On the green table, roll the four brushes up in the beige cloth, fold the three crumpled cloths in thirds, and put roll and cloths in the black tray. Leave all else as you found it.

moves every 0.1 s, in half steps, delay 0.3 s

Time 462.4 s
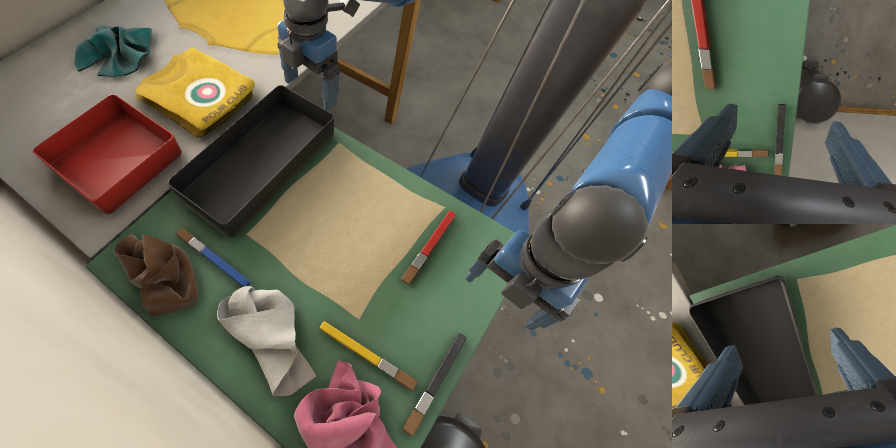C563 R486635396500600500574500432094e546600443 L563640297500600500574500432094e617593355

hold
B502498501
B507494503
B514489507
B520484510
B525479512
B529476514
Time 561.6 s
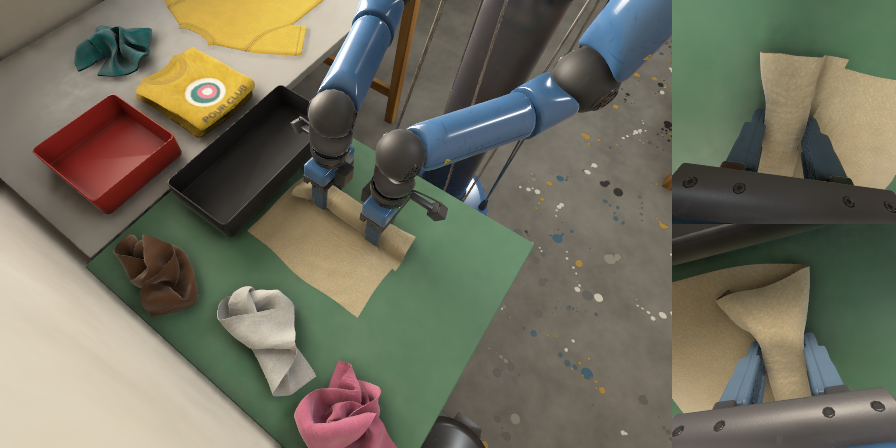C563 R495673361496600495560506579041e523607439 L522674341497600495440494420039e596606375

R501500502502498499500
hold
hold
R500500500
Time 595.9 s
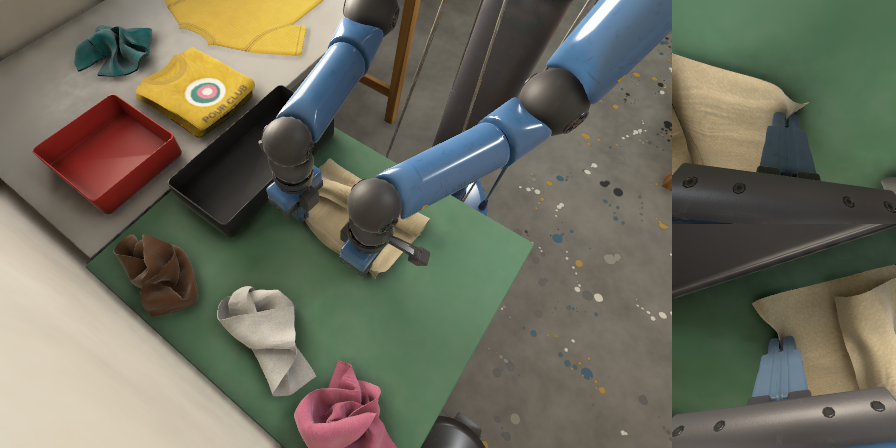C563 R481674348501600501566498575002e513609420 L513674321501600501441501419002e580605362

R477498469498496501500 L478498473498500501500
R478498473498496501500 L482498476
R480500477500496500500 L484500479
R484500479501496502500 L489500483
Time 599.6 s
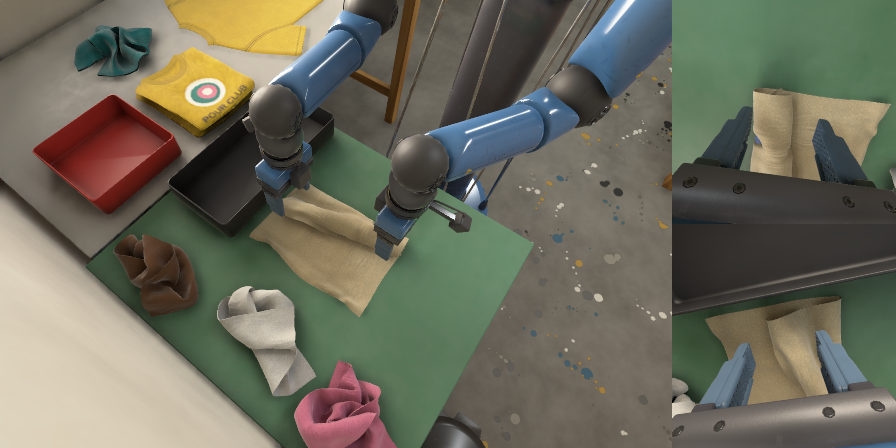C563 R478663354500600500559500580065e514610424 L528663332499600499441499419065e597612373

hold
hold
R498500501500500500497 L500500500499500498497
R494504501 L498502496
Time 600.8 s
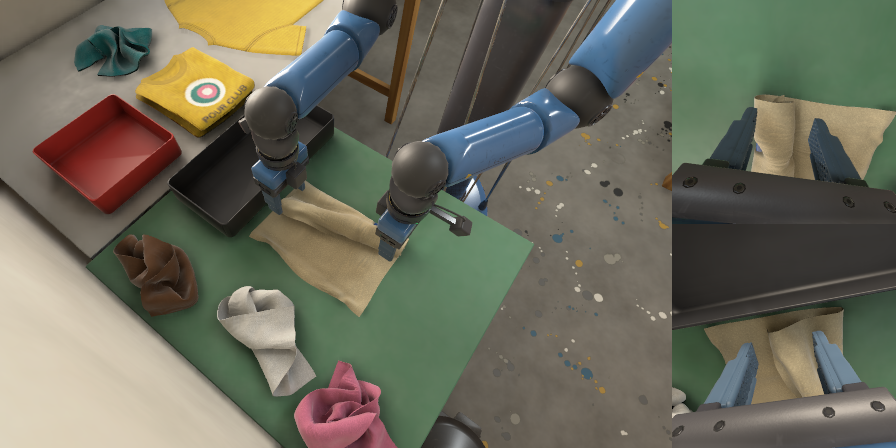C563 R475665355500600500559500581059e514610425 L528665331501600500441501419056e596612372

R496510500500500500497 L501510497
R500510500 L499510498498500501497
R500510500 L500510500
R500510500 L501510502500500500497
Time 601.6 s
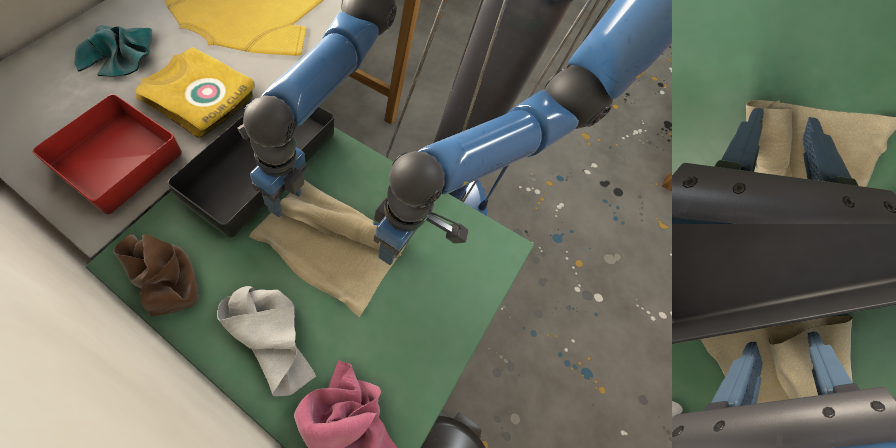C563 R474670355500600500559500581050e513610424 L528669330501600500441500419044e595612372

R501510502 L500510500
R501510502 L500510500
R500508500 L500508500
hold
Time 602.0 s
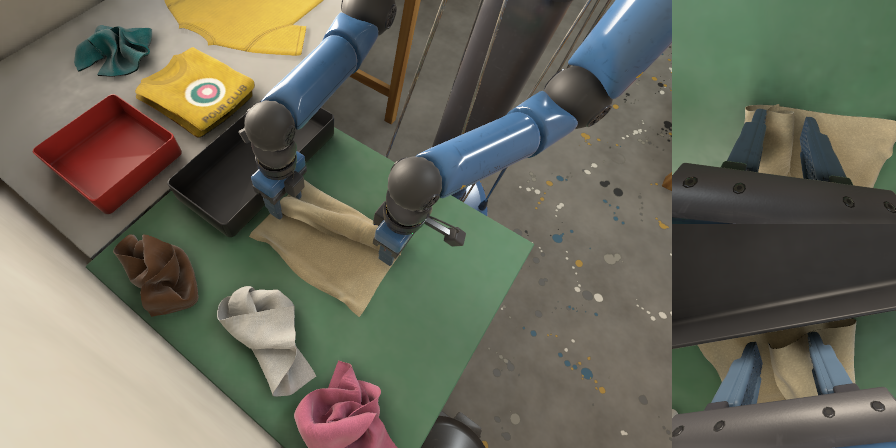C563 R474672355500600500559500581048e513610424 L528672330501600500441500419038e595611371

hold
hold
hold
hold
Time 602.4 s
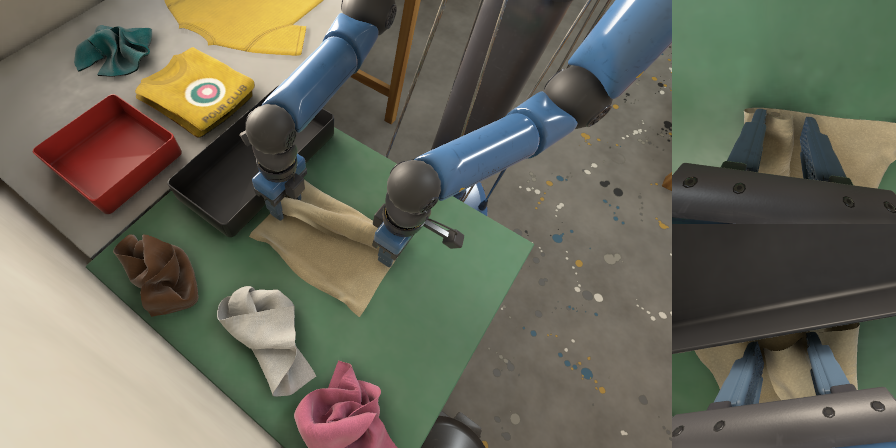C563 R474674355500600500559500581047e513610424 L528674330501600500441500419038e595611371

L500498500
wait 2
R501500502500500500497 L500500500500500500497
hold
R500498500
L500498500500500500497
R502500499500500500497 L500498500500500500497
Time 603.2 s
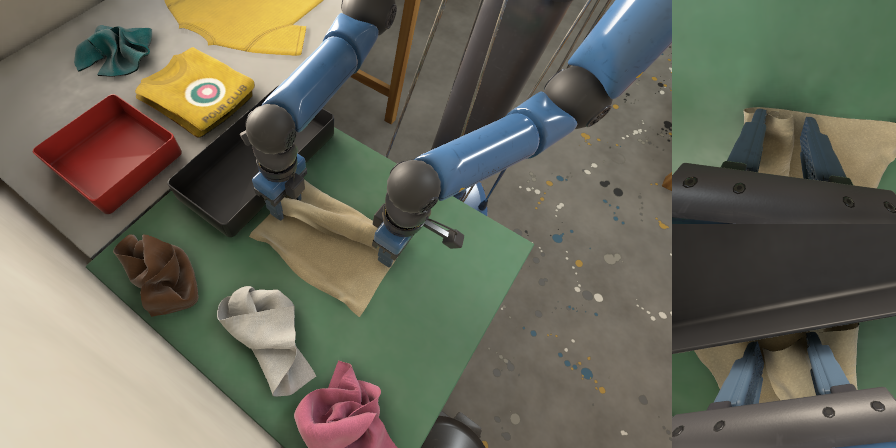C563 R474674355500600500559500581047e513610424 L528674329501600500441500419036e595611371

R502500499 L500500500
R500500500500500500497
hold
hold
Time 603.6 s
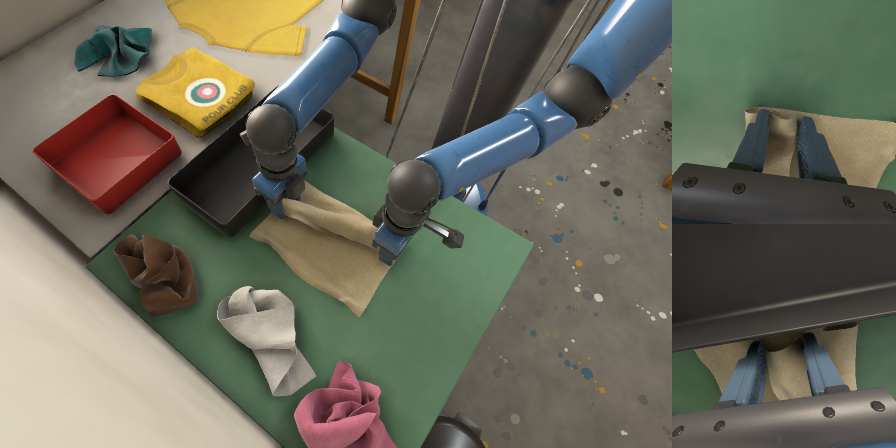C563 R474674355500600500559500581041e513610424 L527673329501600500441500419032e595611371

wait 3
R500498500500500500503
hold
hold
R500500500500500500497
hold
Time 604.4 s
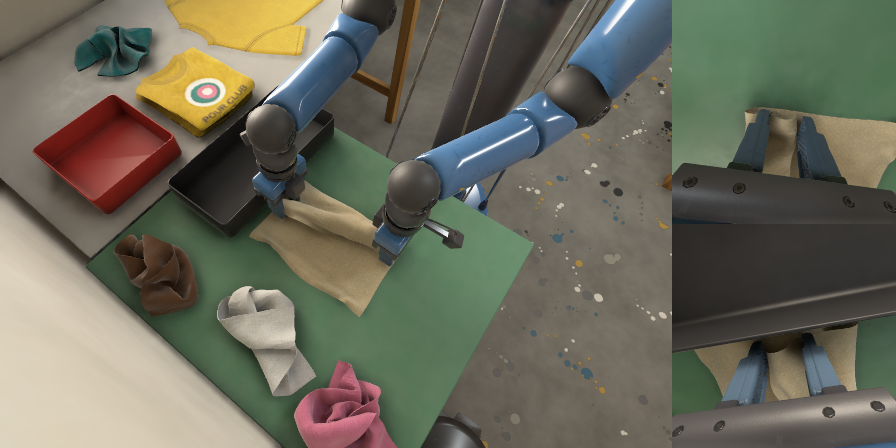C563 R474673355500600500559500581039e513610424 L528674329501600500441500419032e595611371

hold
R500500500500500500496
R500500500500500500490
R500498500500500500503
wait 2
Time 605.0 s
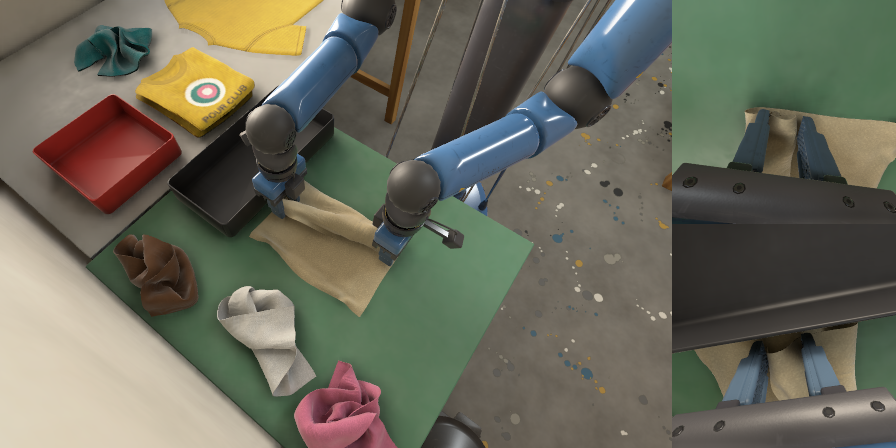C563 R474674355500600500559500581031e513610424 L528674329501600500441500419032e595611371

hold
R501500502
hold
hold
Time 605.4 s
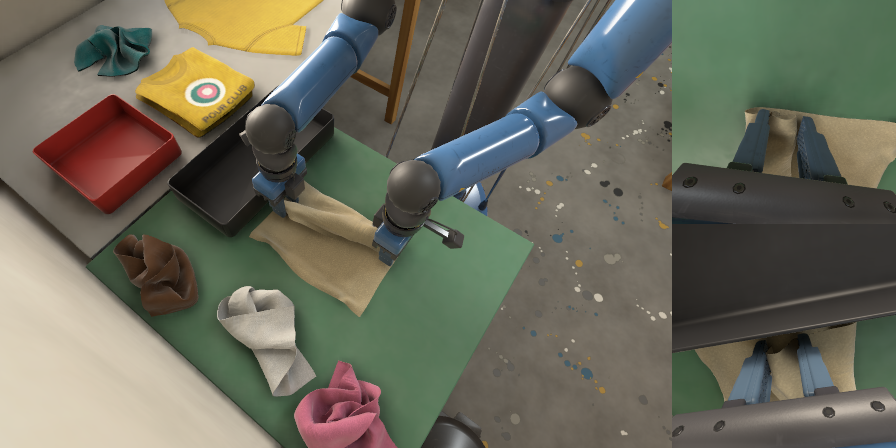C563 R474673355500600500559500581033e513610424 L528674329501600500441500419032e595611371

hold
hold
hold
hold
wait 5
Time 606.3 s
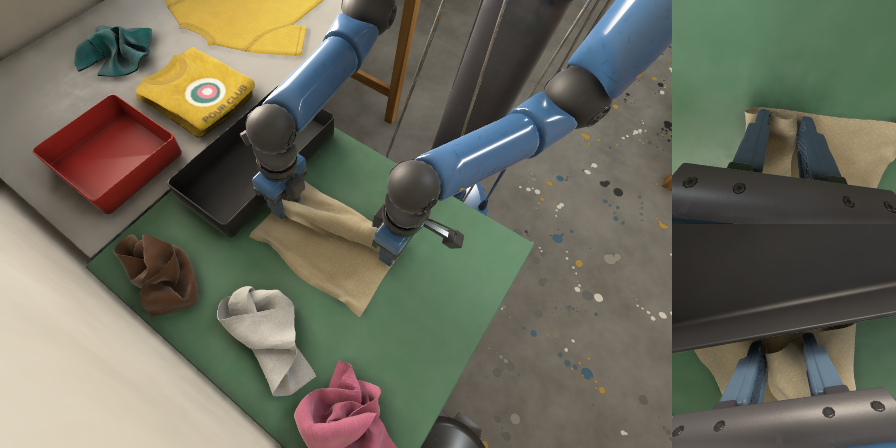C563 R474673355500600500559500581040e513610424 L528674329501600500441500419032e595611371

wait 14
R500500500500500500497 L500500500500500500497
hold
hold
L500498500500500500497
R500498500500500500497
R500500500500500500497 L500500500500500500497
R500500500
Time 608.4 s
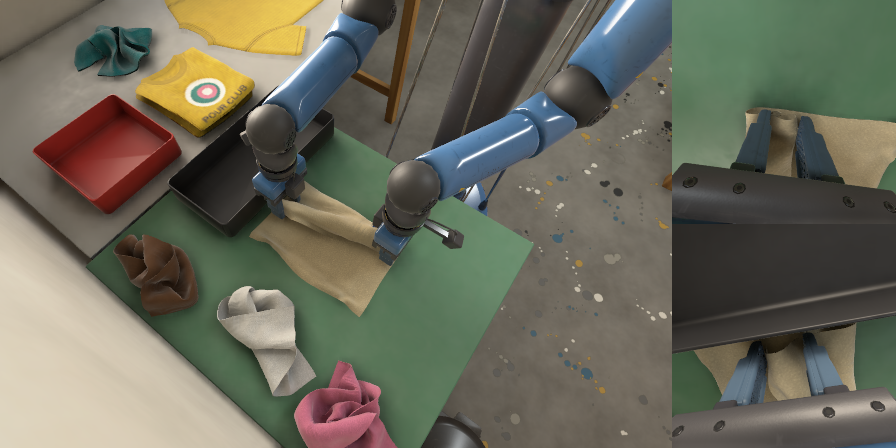C563 R474674355500600500559500581039e513610424 L527674329501600500441500419029e595611371

R500500500500500500497
hold
hold
R500498500500500500497 L500498500500500500497
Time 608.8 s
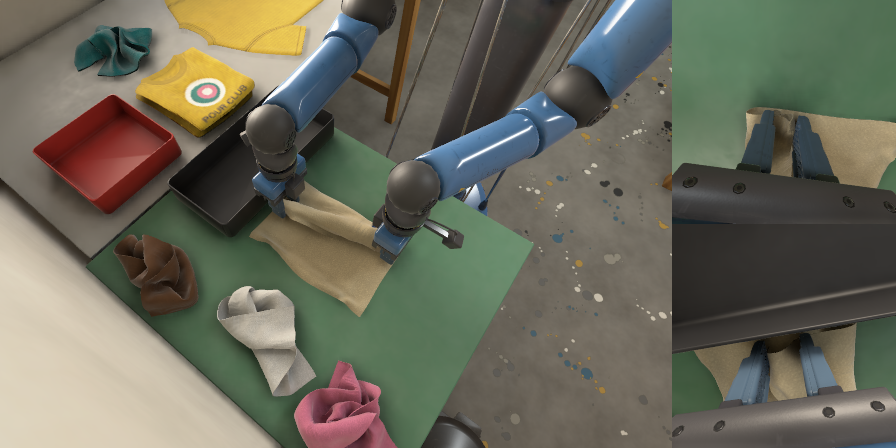C563 R474674355500600500559500581034e513610424 L527674329501600500441500419023e595611371

hold
R500500500500500500497 L500500500500500500497
hold
R500500500500500500497
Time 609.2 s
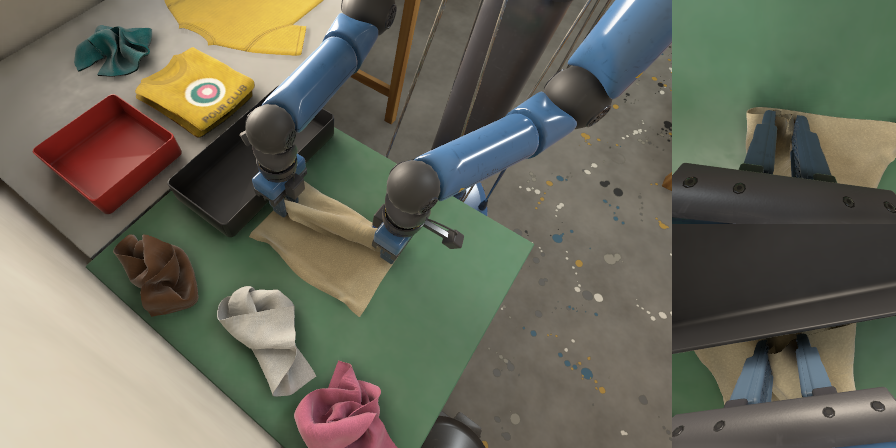C563 R474674355500600500559500581028e513610424 L527673329501600500441500419020e595611371

hold
R500498500500500500497 L501498502500500500497
hold
R502500499500500500497 L500500500500500500497
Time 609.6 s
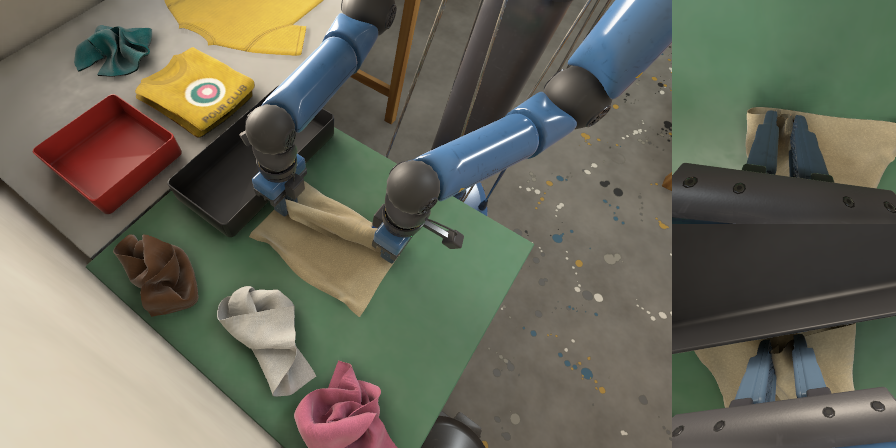C563 R474674355500600500559500581022e513610424 L527674329501600500441500419017e595611371

hold
hold
hold
hold
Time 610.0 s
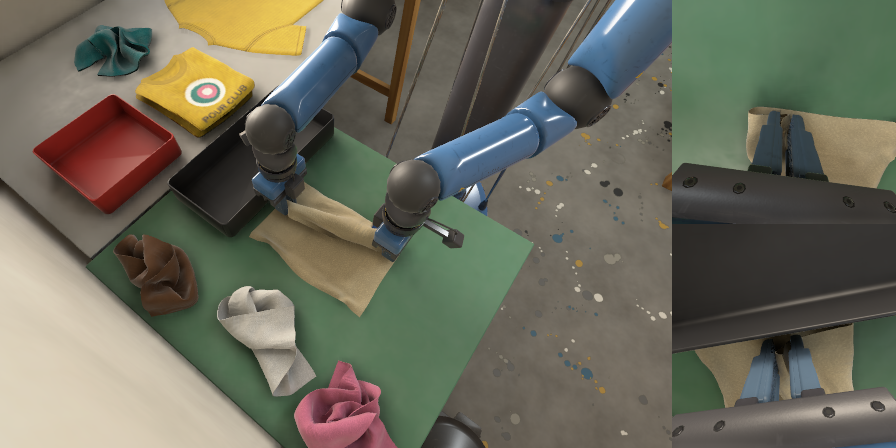C563 R474674355500600500559500581016e513610424 L527673329501600500441500419011e595611371

hold
hold
hold
hold
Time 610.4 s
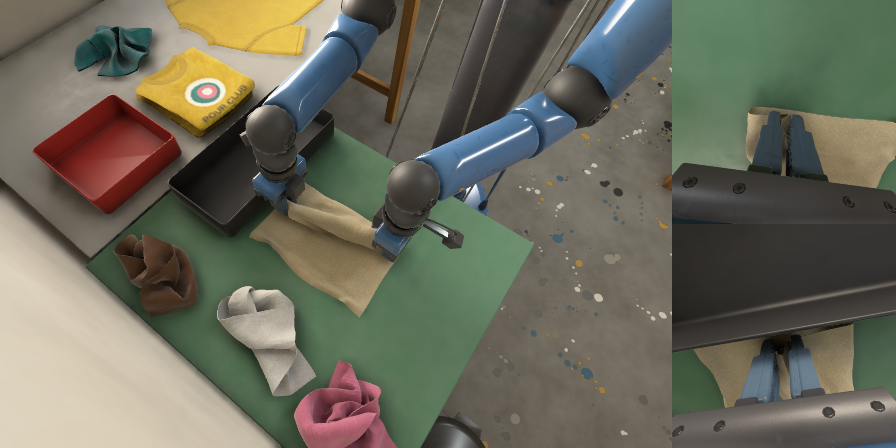C563 R474674355500600500559500581016e513610424 L527673329501600500441500419011e595611371

hold
hold
hold
hold
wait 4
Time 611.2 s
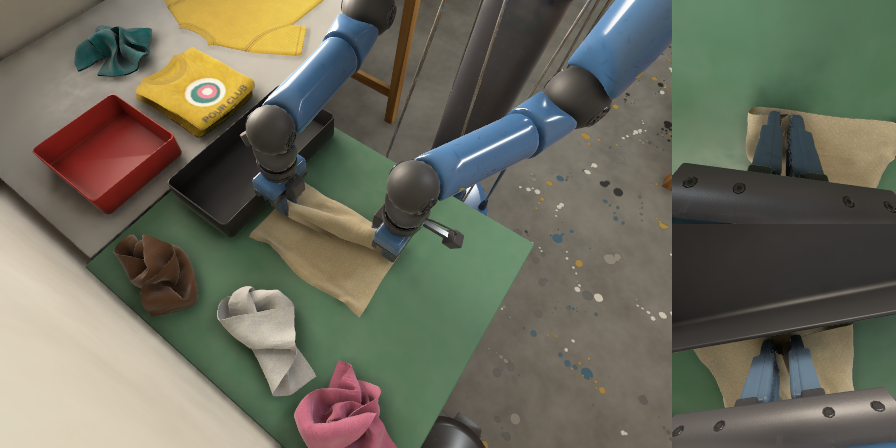C563 R474674355500600500559500581016e513610424 L527673329501600500441500419011e595611371

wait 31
R500498500500500500497 L501500502500500500497
L501500502500500500507
hold
L500500500500500500497
R501500502500500500497
R501500502500500500497
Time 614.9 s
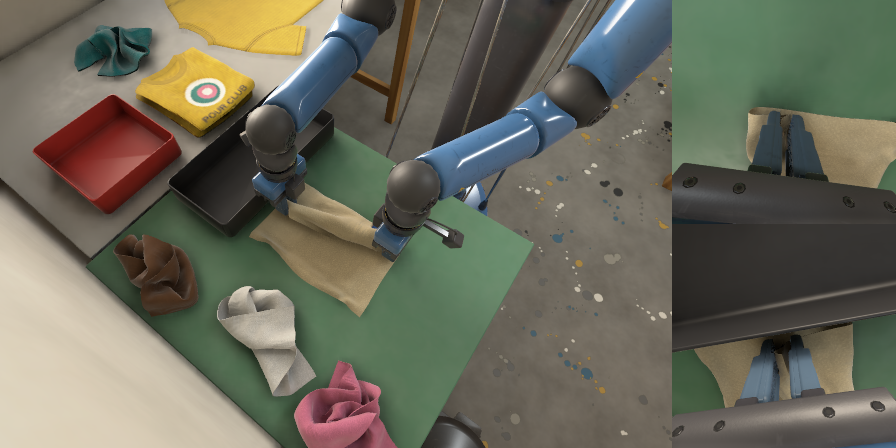C563 R474673355500600501559500581016e513610424 L527674330501600500441500419007e595611371

L502498499500500500506
R500500500500500500497
L500500500
R499500498500500500503 L500500500500500500497
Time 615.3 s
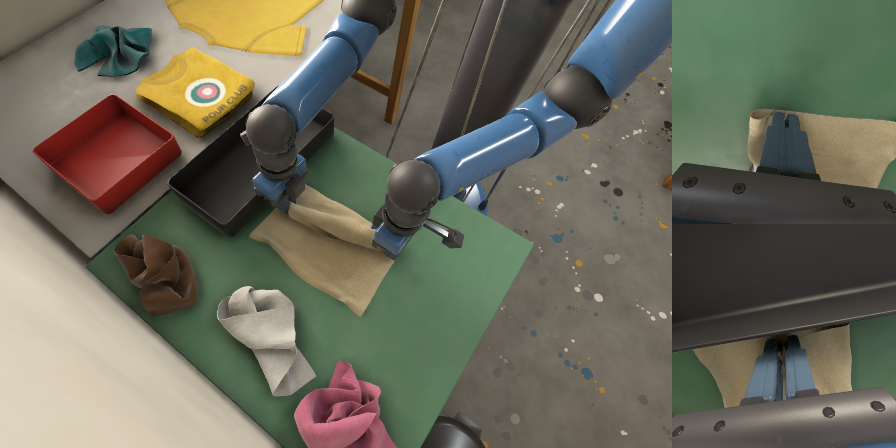C563 R474673355500600501559499581010e513610424 L527673330501600500441500419003e595611371

L500500500
hold
R501498502
R501498502500500500497
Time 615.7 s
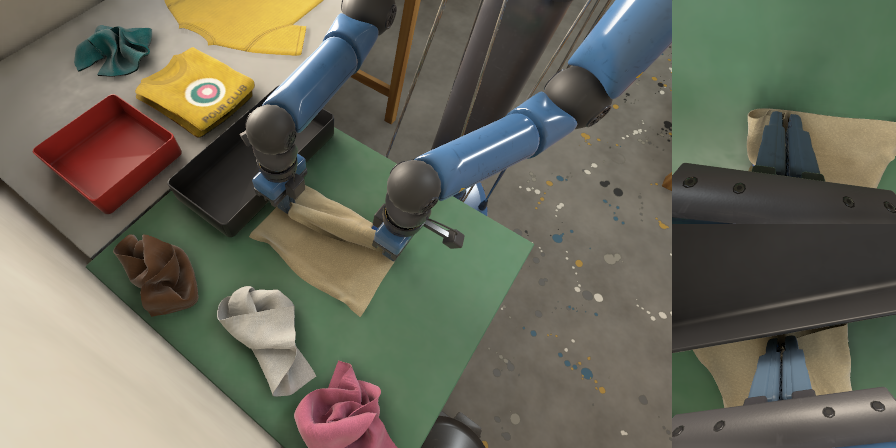C563 R474674355500600501559499581006e513610424 L528673329501600500441500419007e595611371

L500500500500500500506
hold
hold
R500500500500500500503
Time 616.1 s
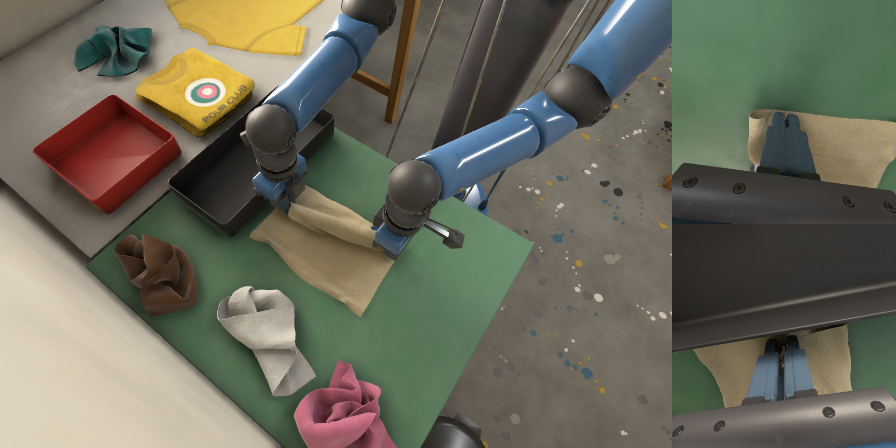C563 R474673355500600501559499581009e513610424 L528673329501600500441500419003e595611371

R500500500500500500497 L500500500500500500497
hold
hold
hold
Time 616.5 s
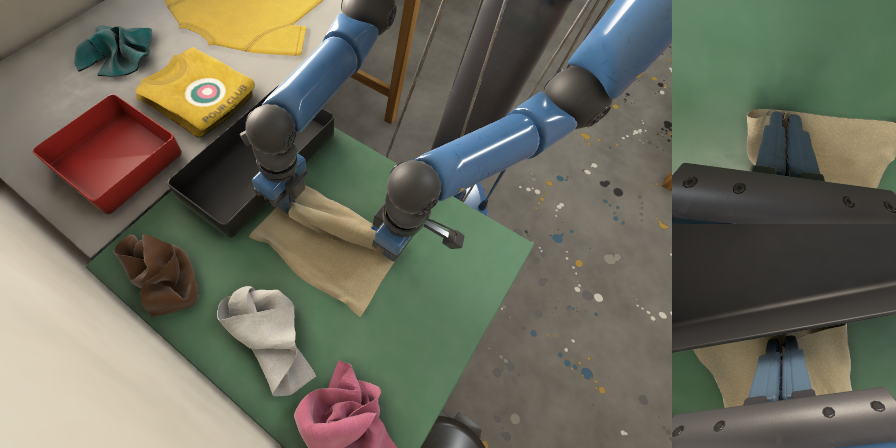C563 R474674355500600501559499581006e513610424 L528674329501600500441501419007e595611371

hold
hold
hold
hold
hold
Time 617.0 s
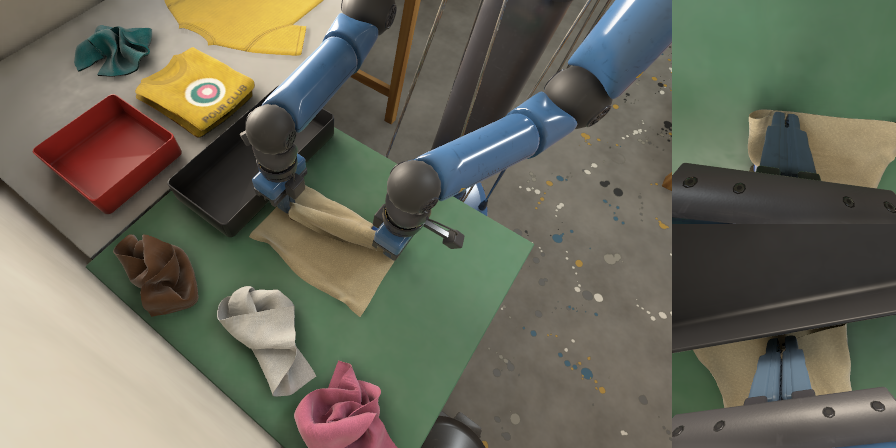C563 R474674355500600501559499581006e513610424 L528673329501600500441501419003e595611371

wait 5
R501486502 L501492502
R503474505 L502482504
R507466510 L503476505
R509462513 L503474505
R510466515 L506476506
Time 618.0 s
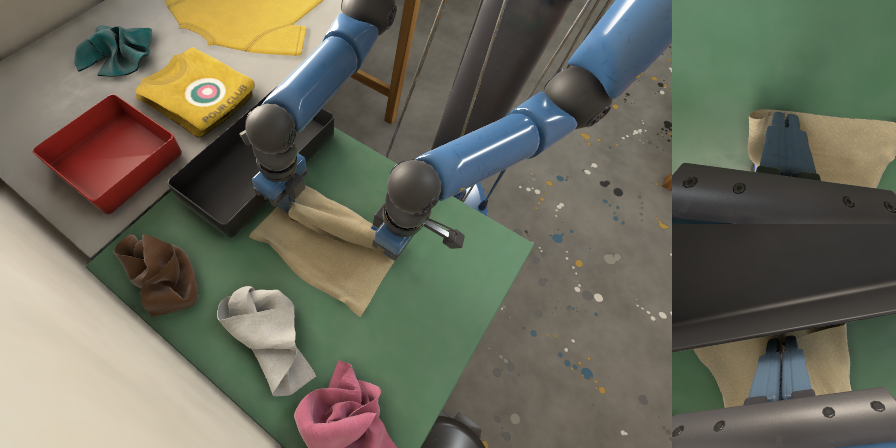C563 R474672355500600501559499581006e513610424 L528673329501600500441501419003e595611371

R511472517498500501500 L507480508498500501500
R515474519495500503500 L507484510496500502500
R518476524494500506500 L509484513494500506500
R520478528492500507500 L510484515490500507500
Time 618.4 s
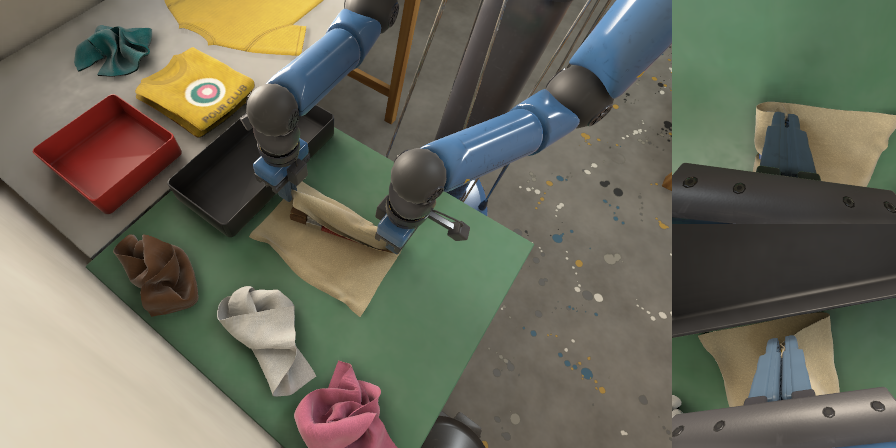C563 R476665357500600500559500581006e515611427 L529668331501600500441500419003e596612372

R522480529490500507500 L511486517489500508500
R522482529489500508500 L511488517489500508500
R520486528489500508500 L510490515490500507500
R514490522490500507500 L508492511492500507500
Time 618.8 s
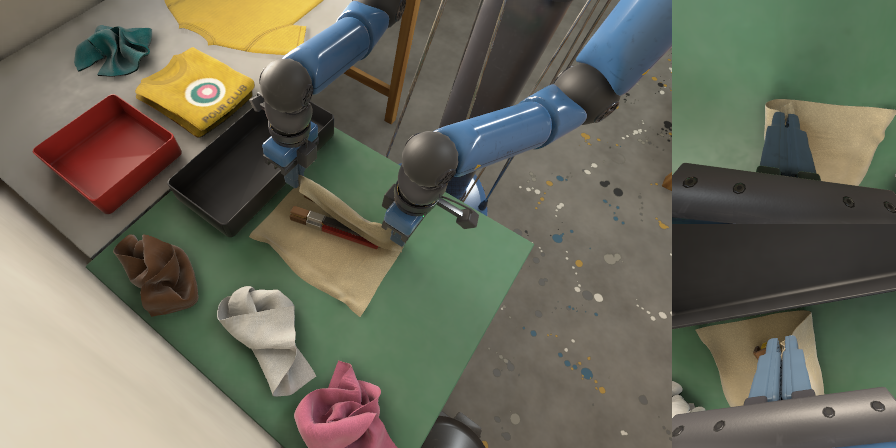C563 R480659363496600494559507581006e521613437 L531664334496600494441493419003e603613377

R510494515493500504500 L507494508493500504500
R507496508496500502500 L505496504495500503500
hold
hold
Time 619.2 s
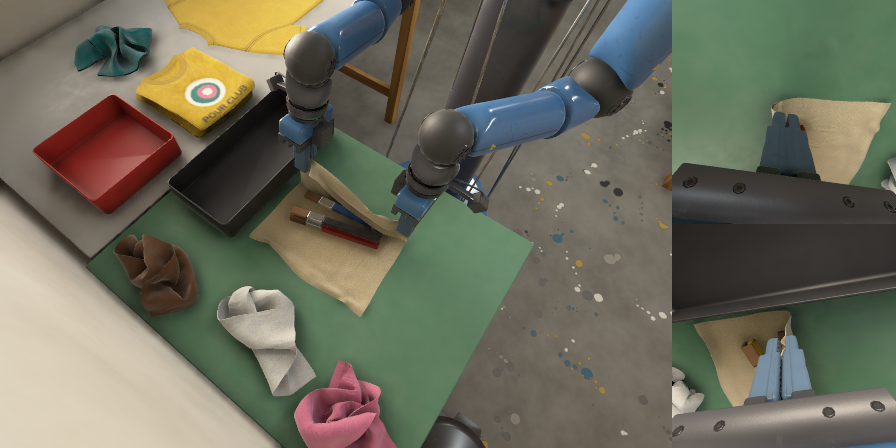C563 R484656368490599487558516580006e525614445 L533662336491599488442485420003e608614380

hold
hold
hold
hold
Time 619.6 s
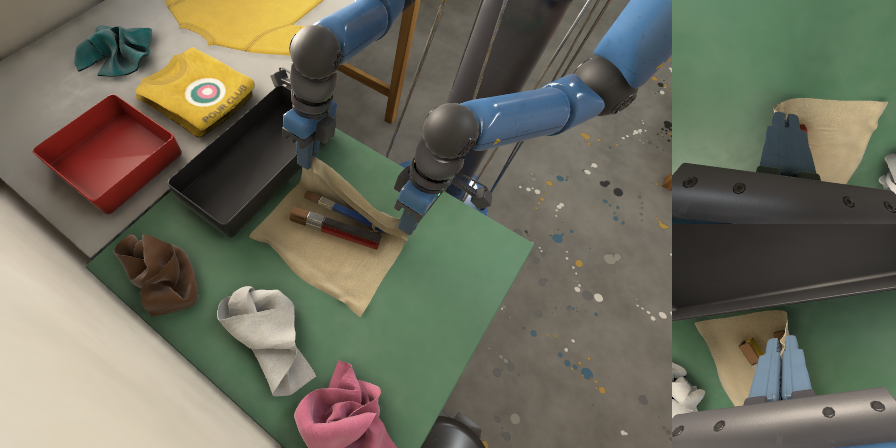C563 R485656369489598486558518580006e526614448 L533661337490598485442482421003e610614381

hold
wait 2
R507502510496500502500 L503502505496500502500
R515506519493500504500 L507504512494500506500
R520508528490500507500 L512504518490500507500
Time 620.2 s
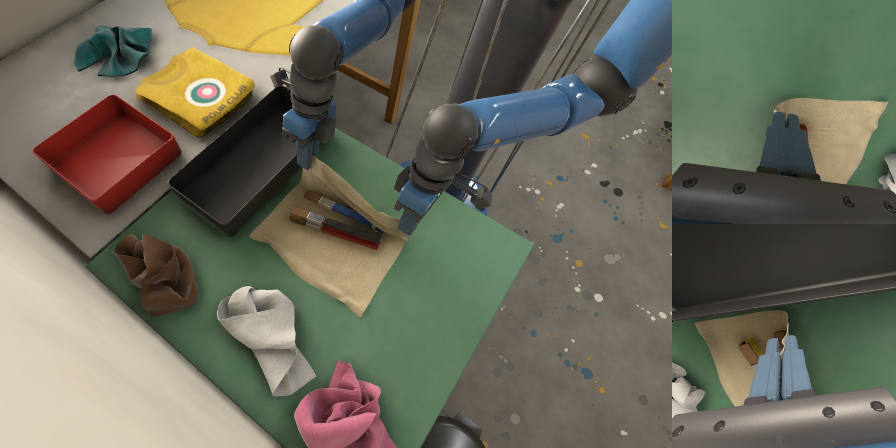C563 R485656369489598486558518580006e526614447 L533661337490598486442482421003e610614381

R523510533487500509500 L515506519489502508500
R524514532487500509500 L515508519487502509500
R523516531487500509500 L515512519485500510500
R521516530485500510500 L514512517485498510500
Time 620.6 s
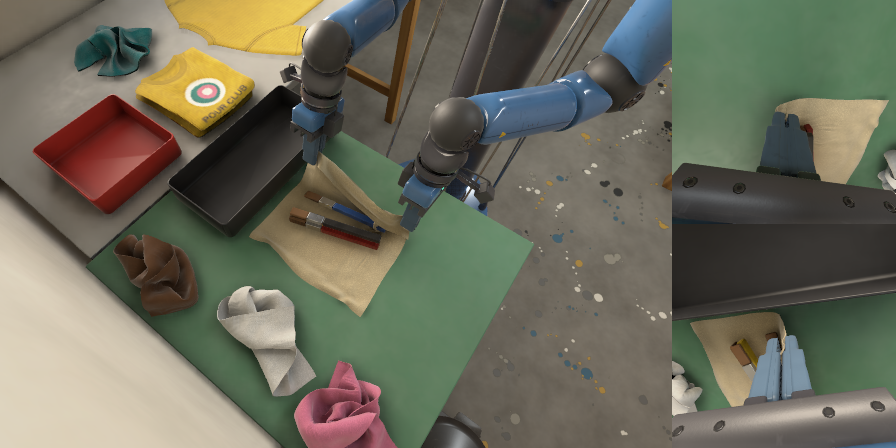C563 R488657374485597480557524578006e530613455 L535662340486597480443476422003e615614383

R519518526485500510500 L511514517487500509500
R518526524486500512500 L511516517486502512500
R517532523484500513500 L511518517484500513500
R516534521482500512500 L510520515483500514500
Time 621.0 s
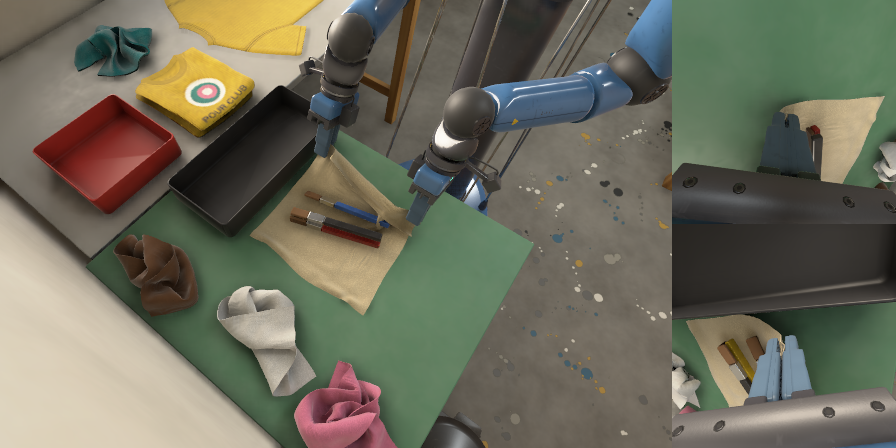C563 R493661381478593470555537575006e536610470 L538665344479593470445463425003e625613386

R515534519482500512500 L509522513484500513500
R511528517485500510500 L508520511487500509500
R508522511490498507500 L507514508489500506500
L502506504495500503500
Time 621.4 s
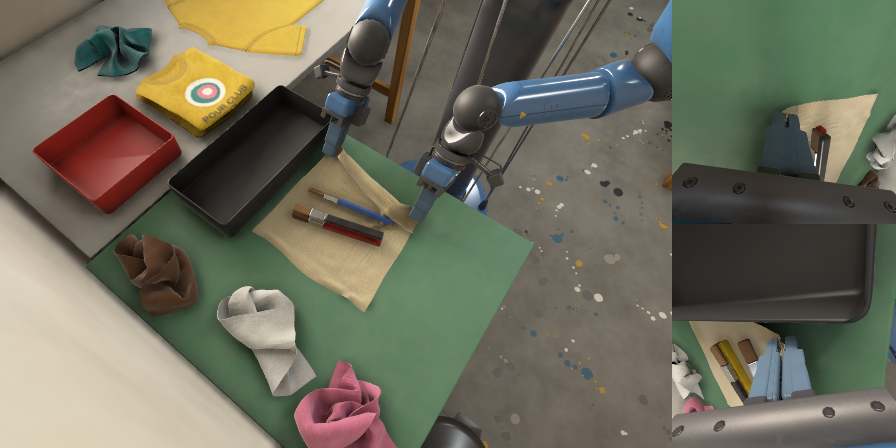C563 R496668385470586459551551570006e537605483 L540669347470586459449449431003e635611387

R500504500498500501500 L500502500
R500500500
hold
hold
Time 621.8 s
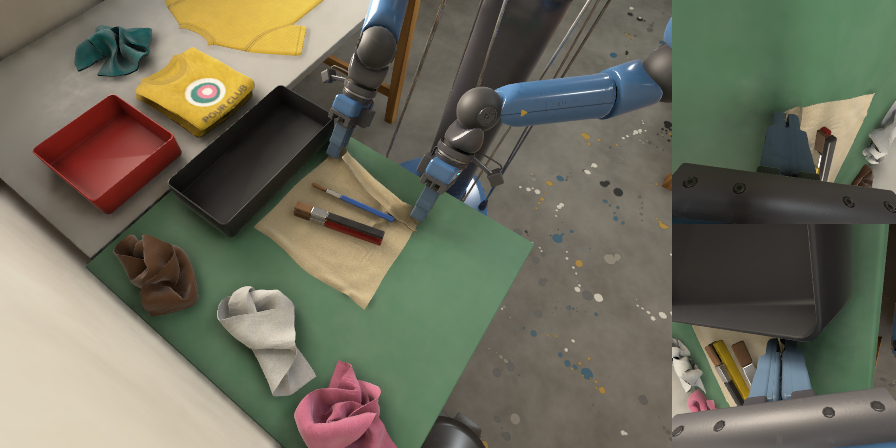C563 R498672387466582454548557567006e536602489 L541672348467582454451443434003e639610385

hold
hold
hold
hold
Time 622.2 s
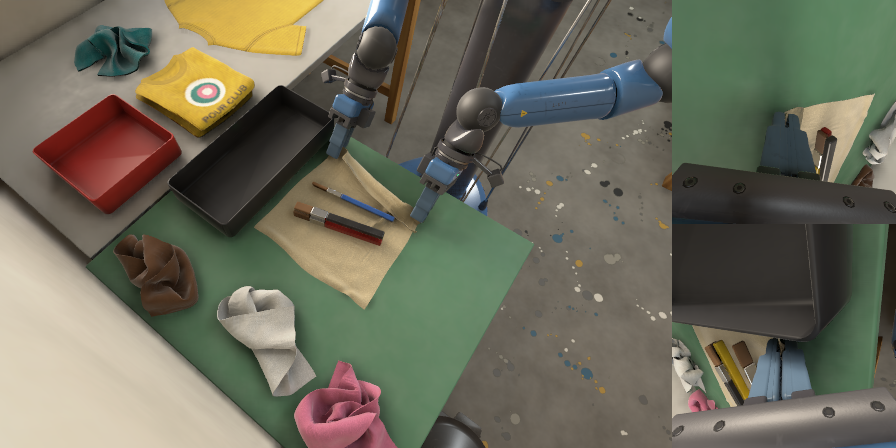C563 R498672387466582454548557566006e536602489 L541672348467582454451443434003e639610385

hold
L500500500498500501505
L500498500
R500498500500500500504 L501498502500500500507
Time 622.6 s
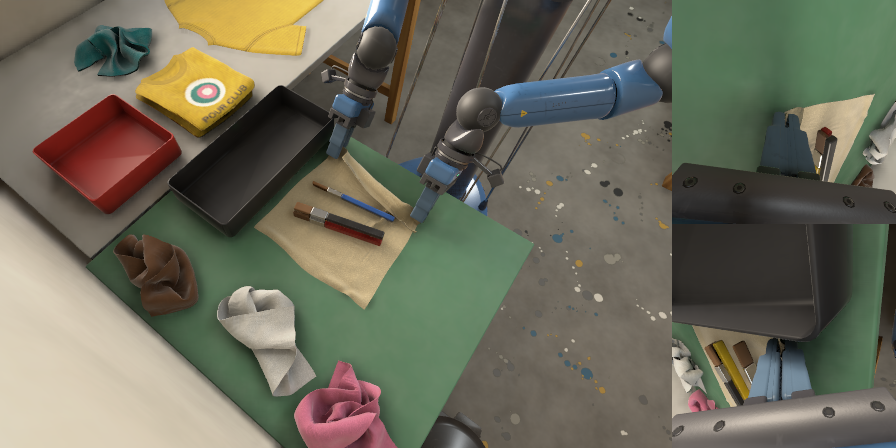C563 R498672387466582454548557566006e536602489 L541672348467582454451443434003e639610385

hold
R500498500500500500509 L500498500500500500506
R500496500 L500496500
R502496504500500500505 L503494501500500500505
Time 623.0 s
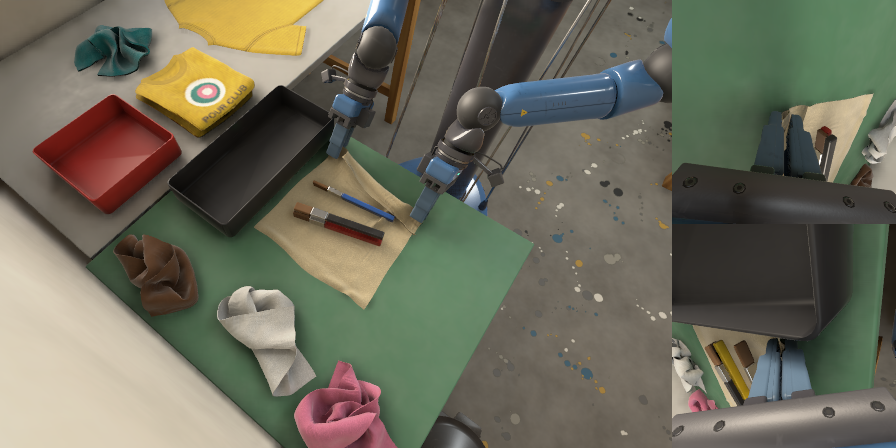C563 R498672387466582454548557566009e536602489 L541672348467582453451443434009e639610385

R505494509 L507494508
R509492513500500500505 L511492517500500500505
R515488519 L517490523
R518480524504500498508 L523484526504500498509
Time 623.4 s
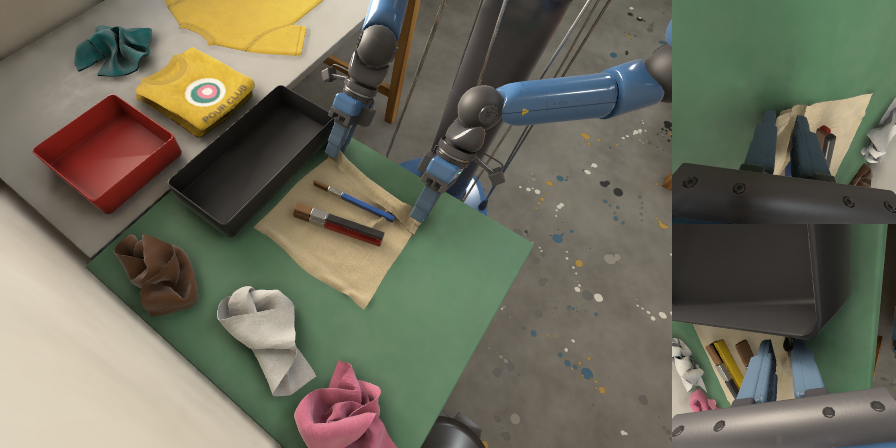C563 R498671388466582454548557566020e536601490 L542671349467582453451443434020e640609385

R519466526510500493500 L536472524511500494500
R518454524515500490507 L545464519515500490506
R516450521518500488500 L548462513517500486500
R512460518517500489500 L538468507517500489500
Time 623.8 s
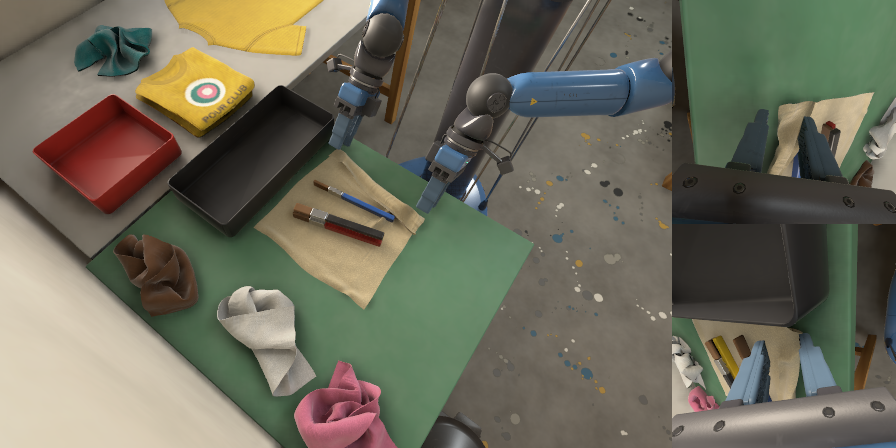C563 R501667393467583456549555568033e534599494 L546668354468583455451445433034e644608383

R507478508510500493500 L520484503
hold
L500500500499500498500
hold
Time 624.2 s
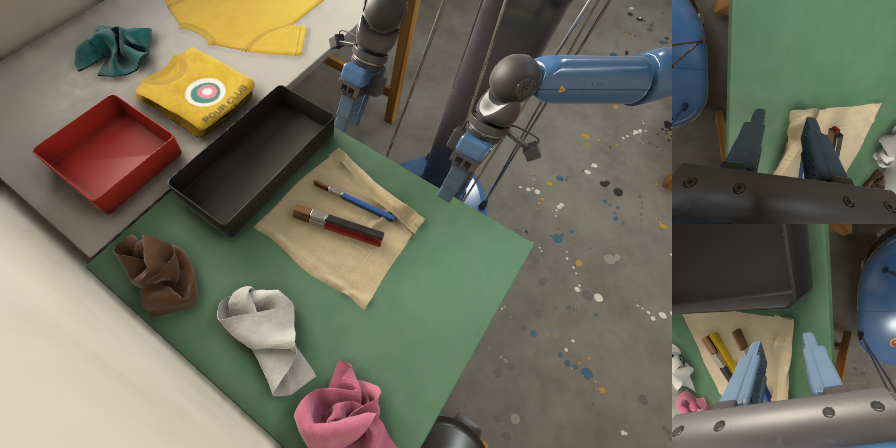C563 R505658397474590466553543573040e535598495 L555660356474590465447457427040e649606386

hold
R500500479507498496497 L482500492508500493497
R501500456513498491500 L462498484515500490500
R501502438520496487500 L446496477520500487500
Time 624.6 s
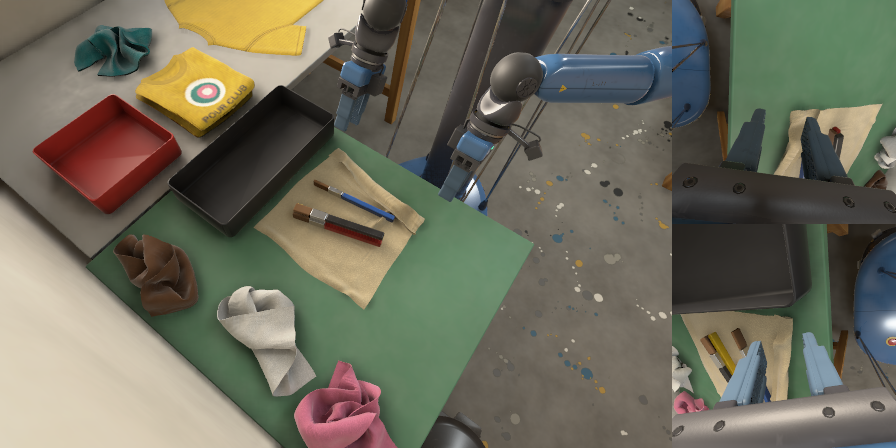C563 R504658397475591466553542574040e535599495 L555660356475590465446457427040e649606386

R498502428524494485500 L439496472523500483500
R497500427525494484497 L435498469524500482500
R494502430523494483500 L438500470523500483497
R491514434519492485497 L441510471520500487500
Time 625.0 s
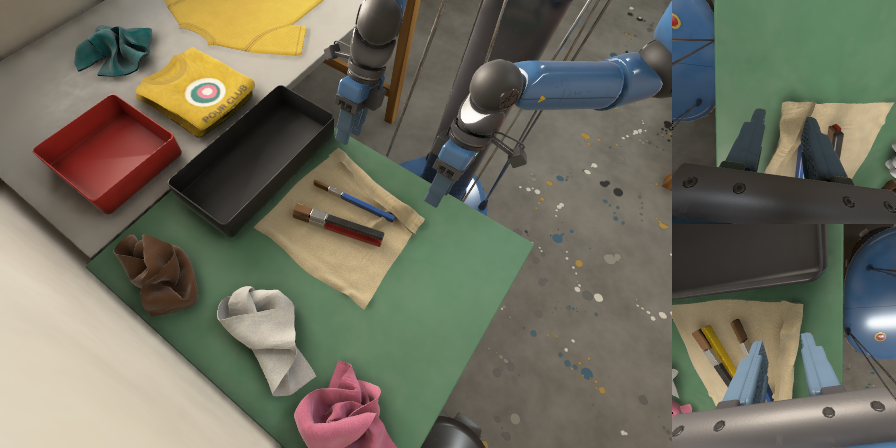C563 R505658387482595476554530579037e533606482 L547660353483596476443471423037e637610388

R487528439518492488500 L445520471518500488497
R487536448517492489500 L452530474515500490500
R490536460511492492500 L462530480511500492497
R493522479507496496500 L478518489506500494500
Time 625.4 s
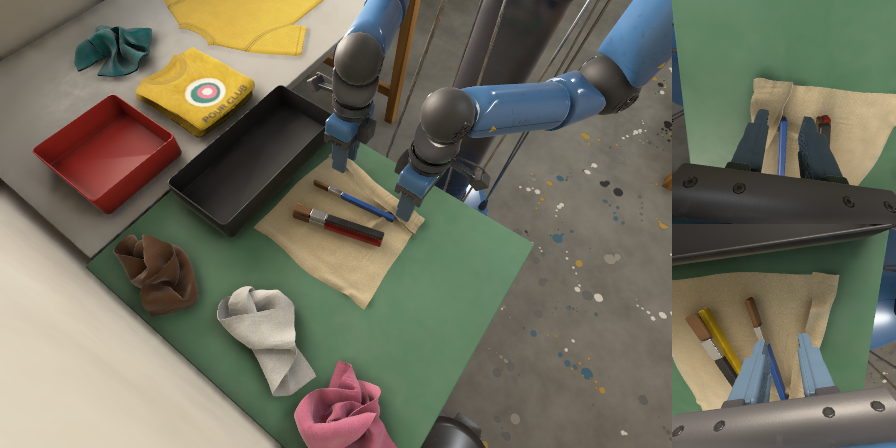C563 R503661370496600494551508586031e526614450 L532662345496600495441493420031e607613380

R499506494 L494504497502500499497
hold
L504500503
hold
